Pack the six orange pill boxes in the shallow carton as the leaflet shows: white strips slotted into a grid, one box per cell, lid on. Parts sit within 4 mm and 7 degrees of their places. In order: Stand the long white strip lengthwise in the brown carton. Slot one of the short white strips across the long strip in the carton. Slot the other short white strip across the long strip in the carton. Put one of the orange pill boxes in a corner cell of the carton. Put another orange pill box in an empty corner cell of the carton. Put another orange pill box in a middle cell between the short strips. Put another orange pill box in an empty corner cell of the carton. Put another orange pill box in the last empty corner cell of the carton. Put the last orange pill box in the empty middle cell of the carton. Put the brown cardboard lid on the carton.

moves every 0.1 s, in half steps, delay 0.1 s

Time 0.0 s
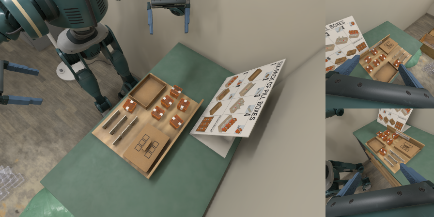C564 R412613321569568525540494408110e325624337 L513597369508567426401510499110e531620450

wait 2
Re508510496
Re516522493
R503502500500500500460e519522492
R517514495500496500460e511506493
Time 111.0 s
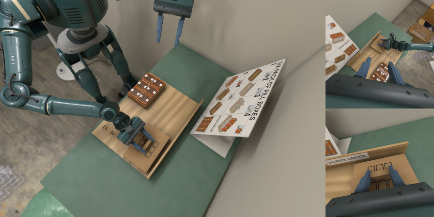C564 R500671288567559455443501418050e388630320 L510594352488577437402500518048e529603441

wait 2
R502474501
R501446506
R500428526
R497434552
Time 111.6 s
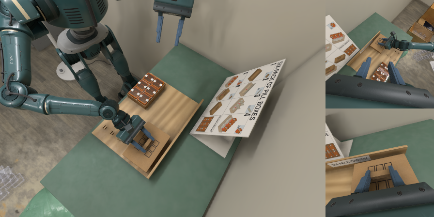C564 R500663289567559455443501418050e387626319 L510594352488577437402500519048e529603441

R498450578499502502500
R498472598e510496500
R497490608e515504504
R496498613e522510508
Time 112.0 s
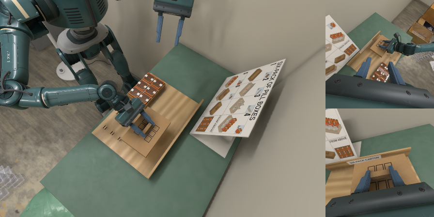C564 R499654304566559454442501418050e388625318 L510594352488577437402500519048e529603441

R496502613
R496502610500502500500
R496502613
R496500613
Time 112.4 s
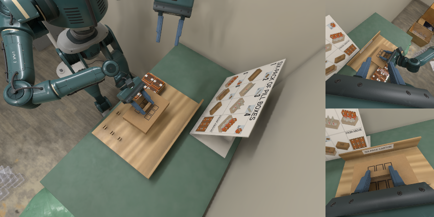C564 R498654330566559453442501419050e396629322 L510594352488577437402500519048e529603441

R496502607e558514526
R495504601502502501500e561506526
R497506587e558492524
R499508568e550478517
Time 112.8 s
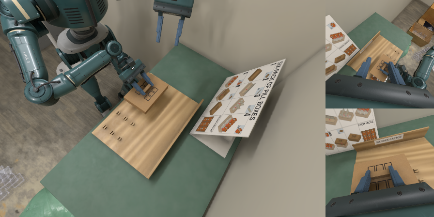C564 R497655350566559453441501419050e406631326 L510594352488577437402500518048e529603441

R499512540e532474508
R499514517500500500500e515488504
R499510504e504494501
hold
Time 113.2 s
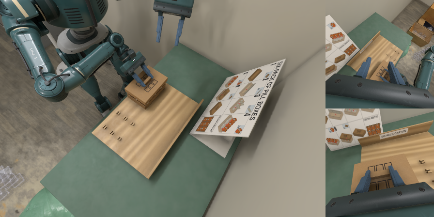C564 R497657361565559453441501419050e413627328 L510594352488577437402500518048e529603441

hold
hold
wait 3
R500508497
R500514497500502500500e501494498
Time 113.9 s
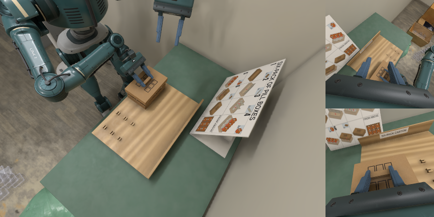C564 R497657361565559453441501419050e413627328 L510594352488577437402500518048e529603441

R500512497
hold
hold
hold
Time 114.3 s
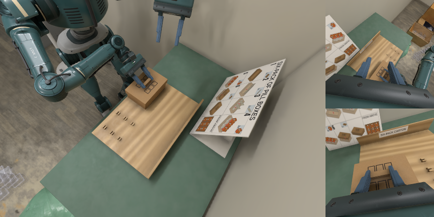C564 R497659360565559452440501420050e413626328 L510594352488577437402500519048e529603441

hold
R500508500e501494498
R500516500e503492500
R500520500e503492500
R500520500e503494500
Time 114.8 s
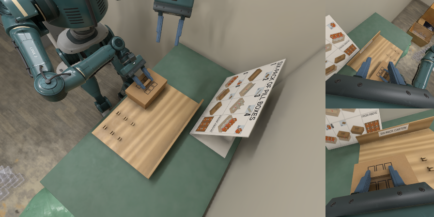C564 R497662360565559452440501420050e414625328 L510594352488577437402500519048e529603441

R500522500e503502503
R500522500e500508503
R500514500
hold
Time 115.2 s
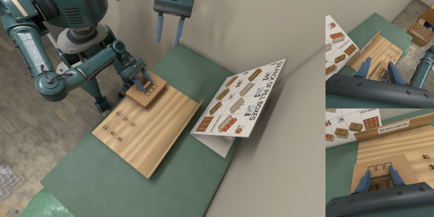C564 R497666360565559452440501420050e414626328 L510594352488577437402500518048e529603441

hold
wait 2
R500504500500500500520
hold
R500502500
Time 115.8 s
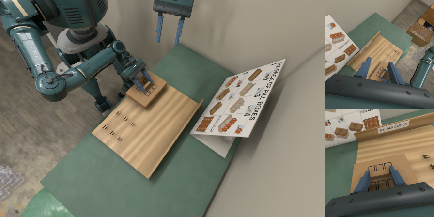C564 R497666360565559452440501420062e414626328 L510594352488577437402500518048e529603441

hold
hold
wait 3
R500474500
R500446500
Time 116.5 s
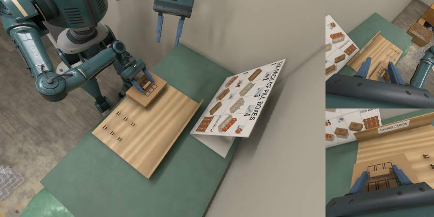C564 R497666360565559452440501420070e414625328 L510594352488577437402500518048e529603441

R494422501
R482416501
R452424500e479458481
R426438499e466448475
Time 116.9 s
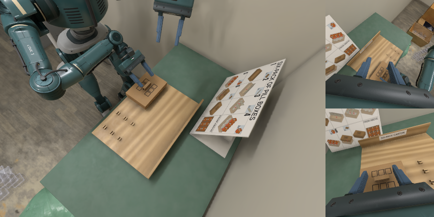C564 R493650360565559452440501420070e412617325 L510594352488577437402500519048e529603441

R426458499e466446478
R443474500e471464482
R467488499
hold
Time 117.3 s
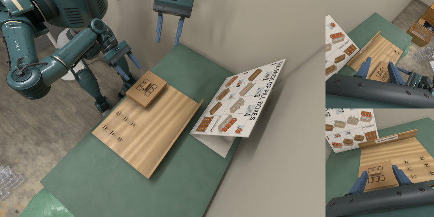C564 R479641360566558452441501420070e406609321 L510594352488577437402500518048e529603441

hold
hold
hold
hold
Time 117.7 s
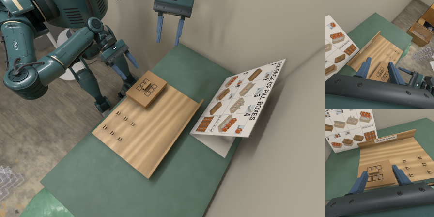C564 R479641360565559452440501420070e406609321 L510594352488577437402500518048e529603441

hold
hold
hold
hold
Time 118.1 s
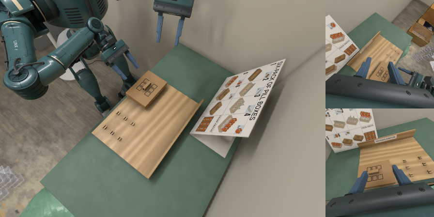C564 R479641360565559452440501420070e406609321 L510594352488577437402500519048e529603441

done
